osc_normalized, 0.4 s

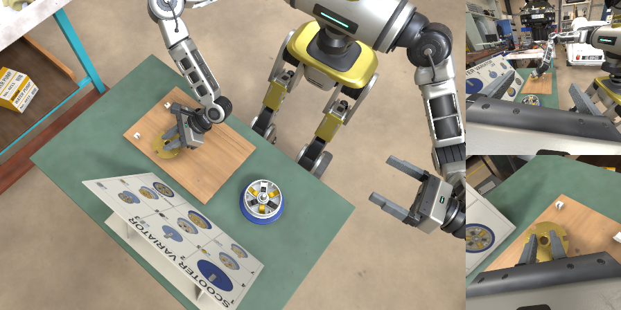R 518 -249 34, 55 -52 -66, -69 -73 0, 25. L 403 283 306, 1 -100 -7, -96 1 -29, 110. Base. Camera 794 141 1002, -34 -20 -92, -56 83 3

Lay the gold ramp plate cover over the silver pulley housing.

[-0.023, 0.310, 0.322, 0.011, 0.002, 0.316, 1.00, 0.000, 0.000, 0.000, 0.000, 0.000, 0.000, -1.00, 0.000, 0.000, 0.000]
